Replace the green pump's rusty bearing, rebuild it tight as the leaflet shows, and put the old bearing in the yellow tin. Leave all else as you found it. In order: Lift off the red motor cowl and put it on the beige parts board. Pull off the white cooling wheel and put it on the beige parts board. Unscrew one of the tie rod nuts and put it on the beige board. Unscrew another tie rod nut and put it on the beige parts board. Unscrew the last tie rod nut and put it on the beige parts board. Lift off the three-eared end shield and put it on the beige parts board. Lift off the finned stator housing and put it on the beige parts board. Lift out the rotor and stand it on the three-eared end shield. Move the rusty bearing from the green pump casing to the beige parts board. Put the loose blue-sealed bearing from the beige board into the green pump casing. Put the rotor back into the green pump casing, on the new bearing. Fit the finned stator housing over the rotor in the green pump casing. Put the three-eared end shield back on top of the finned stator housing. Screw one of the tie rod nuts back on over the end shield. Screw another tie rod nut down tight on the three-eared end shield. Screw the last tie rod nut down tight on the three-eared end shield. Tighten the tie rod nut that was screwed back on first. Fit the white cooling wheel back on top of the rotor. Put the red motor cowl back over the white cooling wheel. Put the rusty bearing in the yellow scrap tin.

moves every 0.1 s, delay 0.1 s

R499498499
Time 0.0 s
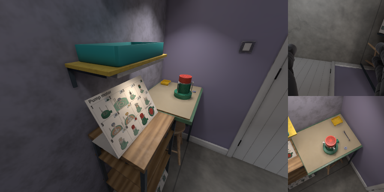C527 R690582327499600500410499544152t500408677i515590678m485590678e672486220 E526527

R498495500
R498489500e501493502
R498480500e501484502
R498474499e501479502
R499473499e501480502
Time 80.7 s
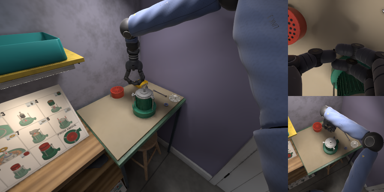C537 R483601423500600499599500488000t500489660i515508659m485502658e570482359 E492536

R492551505501547500500
R497545501501539500500e502540518
R499534499501528500500
R499521498501515500500
R499513498
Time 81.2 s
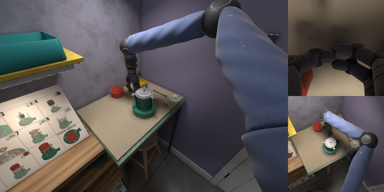C537 R480624425500600499568499427000t500489660i515508659m485502658e568503370 E492536

R499507499t500509492i500498502
R499505499
R499504499
R499503499
R500503498
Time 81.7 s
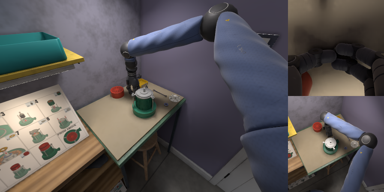C537 R480627425500600500567500426000t500489660i515509660m485502658e568506372 E492536

hold
hold
R499501499500500500500
Rt500507495
R500500499t500502498i500498500m500499500
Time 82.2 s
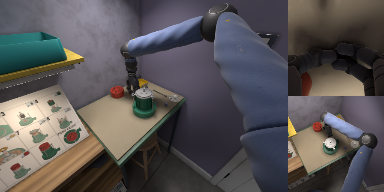C537 R480628426500600500567500426000t500489659i515511661m485502658e568507372 E492536

R500499499t500499500i500501500m500501500
R499498499500499500500t500498500i500502500m500503500
R499497499500498500500t500497500i500504500m500504500
R499493499500499500500t500495500i500505500m500505500
R500487498500504500500t500494500i500506500m500511502
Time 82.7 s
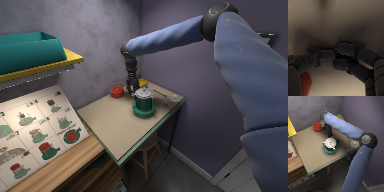C537 R480627425500600500569500427000t500486659i515513661m485505658e568506371 E492536

R499477498501519499500m500511502
R499469498501534499500i500502500
R499464497501544498500e499493497
R500463494501549498500i500500499e499492497
R500466486501549498500e502494497
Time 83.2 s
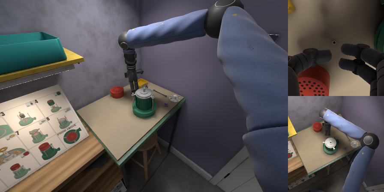C537 R480613424502600501522501402013t500481659i515518661m485516660e570503370 E492536

R502471479502547498500e506497498
R503476476502544498500e506492496
R503479474502541499500e502482492
R502480474501539499500e503482491
R502480473502539499500e502478489
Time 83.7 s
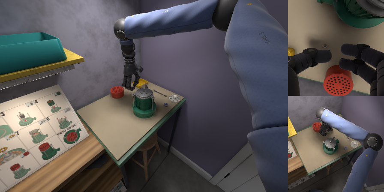C537 R482600413505600502442505418014t500481659i515518660m485517660e573496367 E492536

R503481474502539499500e502481490
R503480474502539499500e502478487
R503481475502539500500e502480488
R502480475503538499500e502478487
R502480473503539499500e501478486
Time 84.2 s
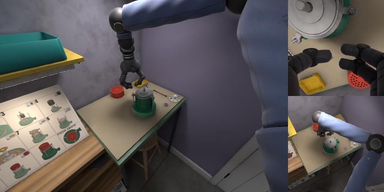C537 R484590400507600503403508478014t500481659i515518660m485517660e576484360 E492536

R502479473503540500500e502479485
R503480473503540500500e502478484
R503484476504540500500e502485489
R502489478504540500500e499485489
R501498482504541500500e498490493
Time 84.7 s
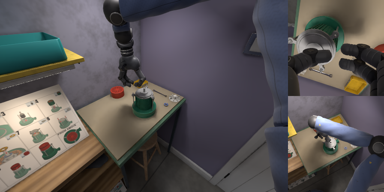C537 R485581387510599504414507550014t500481659i515518660m485517660e577472352 E492536

R500510488505543500500e497504504
R500521493505540500500e497513511
R500521497504530500500e494506505
R499513498502519500500e493498499
R499504497501509500500e496498499
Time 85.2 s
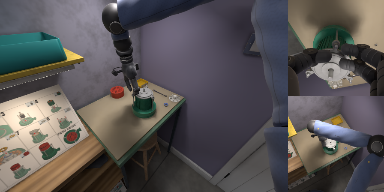C537 R486588382513599504463501593014t500481659i515518660m485517660e575471351 E492536

hold
hold
R499499500
hold
hold
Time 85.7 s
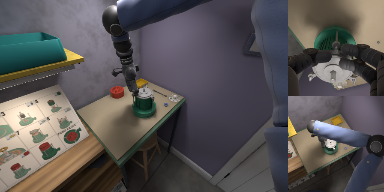C537 R486589383513599504468501595014t500481659i515518660m485517660e574470351 E492536

hold
R498499499
hold
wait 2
R499500498t500501499i500499500
R499502498
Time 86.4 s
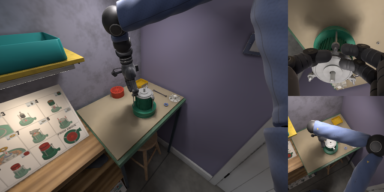C537 R486589383513599504468501595014t500481659i515518660m485517660e574470351 E492536

R499504498t500501500
R499505498
R499504499
R499502499
R499501499
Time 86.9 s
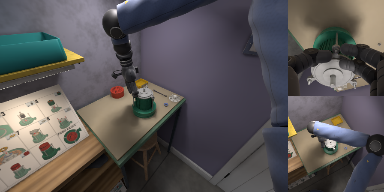C537 R486592382513599504468501595012t500482659i515517660m485517660e574472352 E492536

hold
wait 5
R500498498
hold
hold
hold
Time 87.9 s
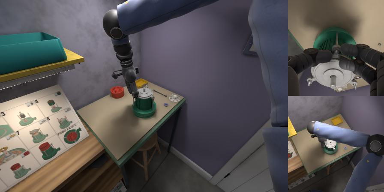C537 R486592382513599504468501595012t500482659i515517660m485517660e574472352 E492536

R499499499500499500500t500504500i500496500m500496500
R499499499500498500500t500505500i500495500
R499499499500499500500i500495500m500496500
R499499499500501500500t500504500i500495500m500496500
R499499499500500500500t500504500i500501500m500496501
